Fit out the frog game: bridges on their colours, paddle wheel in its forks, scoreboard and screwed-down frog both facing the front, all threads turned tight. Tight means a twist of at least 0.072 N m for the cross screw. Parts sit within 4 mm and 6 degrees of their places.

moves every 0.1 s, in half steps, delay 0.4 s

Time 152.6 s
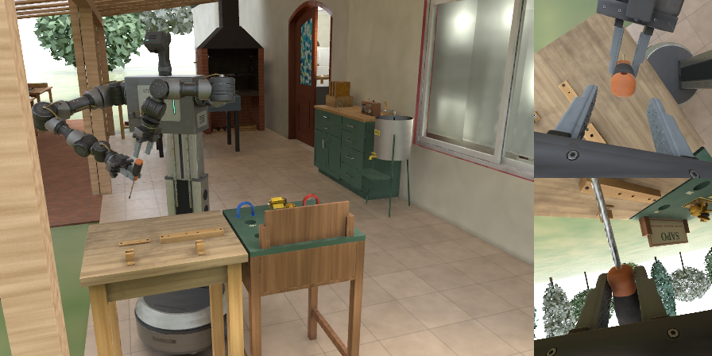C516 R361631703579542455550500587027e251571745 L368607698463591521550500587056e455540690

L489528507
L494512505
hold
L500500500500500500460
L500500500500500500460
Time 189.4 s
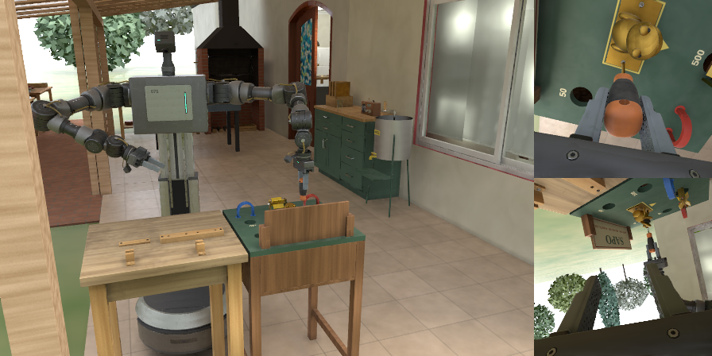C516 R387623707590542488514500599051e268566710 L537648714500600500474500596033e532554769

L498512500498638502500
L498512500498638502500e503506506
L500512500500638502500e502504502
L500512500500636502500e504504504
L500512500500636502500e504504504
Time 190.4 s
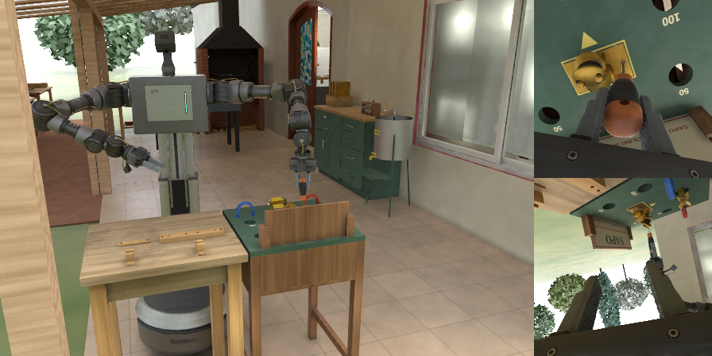C516 R387623707590542488514500599051e268566710 L537649714501600501594499465033e532551768

hold
hold
hold
L500504500498454502500
L500496500498404502500
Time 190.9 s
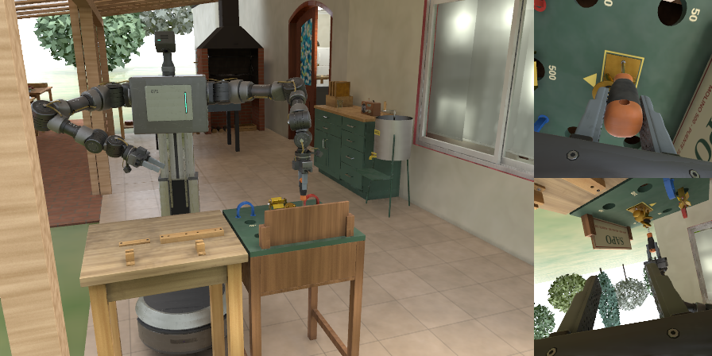C516 R387623707590542488514500599051e268566710 L537649715501600500522500402033e532549767

L500494498498372502500
L498494498500366500500e504506504
L498496498500364500500
L498498500500362498500
L500500500500364500500
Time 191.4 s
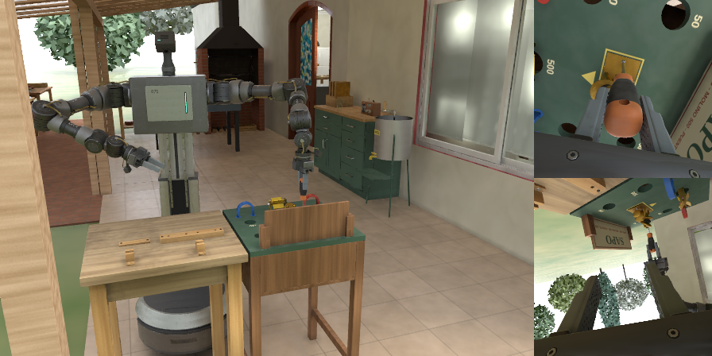C516 R387623707590542488514500599051e268566710 L537649715500600500544500410033e532550768

L502500498500366500500
L502500498500366500500
L502500500500364498500
L500500500500366498500e502508500
L500500500500364500500
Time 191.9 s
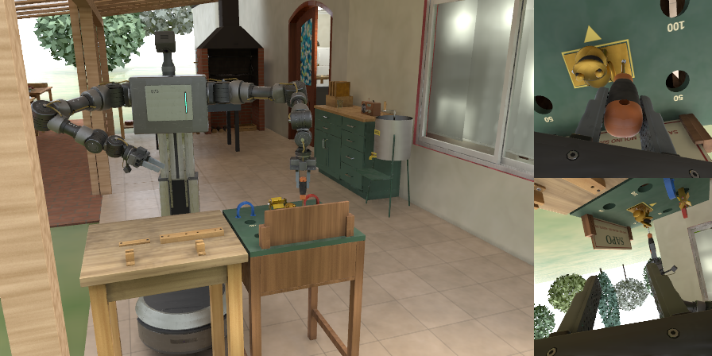C516 R387623707590542488514500599051e268566710 L537648714500600500600500500033e533553769

L500500498500364500500
L502500500500364500500
L502500500500366500500
L502500502498366500500e504504504
L500500502498364498500
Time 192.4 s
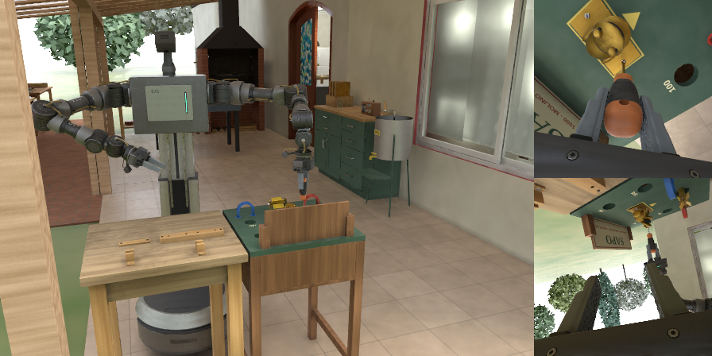C516 R387623707590542488514500599051e268566710 L537648714500600500545500589033e533556770

L500498500500364500500e500500502
L500500500500364500500e500500498
L500500502500364500500e500492500
L498500502500366500500
L498500502500374500500e500498500
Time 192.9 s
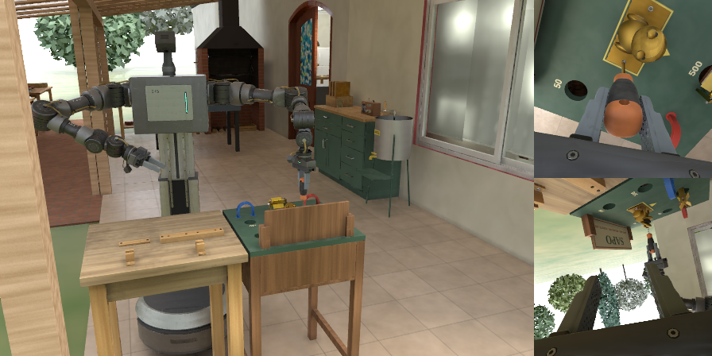C516 R387623707590542488514500599051e268566710 L538648714500600500440500580033e533558771

L500504502500414500500
L500508500
L500512500500498500500
L500512500500520500500
L502512500498556500500e502494498
